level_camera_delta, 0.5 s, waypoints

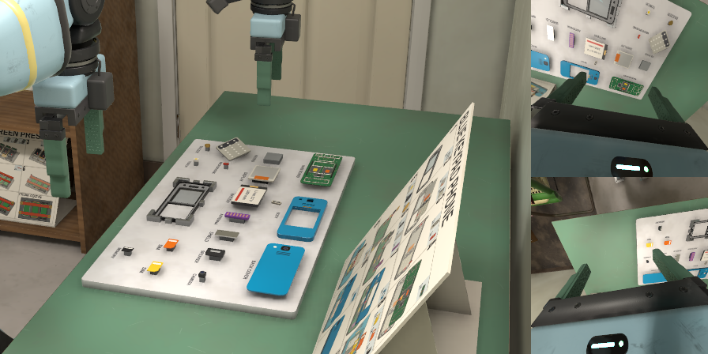R -216 449 952, 0 100 0, 15 0 99, 110. L 13 483 1329, 0 100 0, 15 0 99, 110. Base. Camera 1468, 1 44 90, 100 -1 0

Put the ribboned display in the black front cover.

R500500500 L500500500500500500500 B521506441
